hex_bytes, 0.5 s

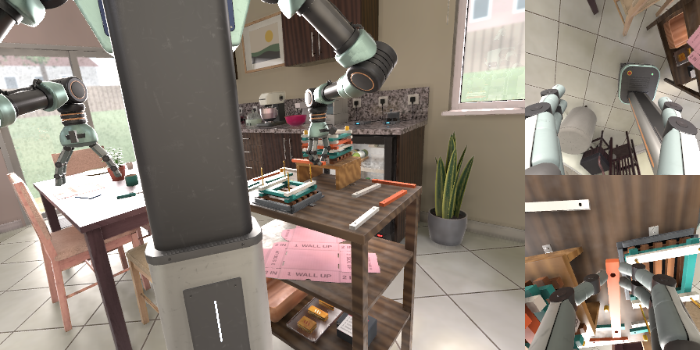R 198 245 1068, 0 100 0, -79 0 -61, 13, tips 0 -15 146, 12 15 146, -12 16 146. L -514 164 783, 0 100 0, 97 0 25, 126, tips 0 75 145, 12 -74 147, -12 -74 147. Base. Camera 385, -2 26 97, 100 9 0

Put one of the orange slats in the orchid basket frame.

7BFA446637FC810652FF58008008008008008008008008007FC8017FF800800800000800800800800800800800800800800800800
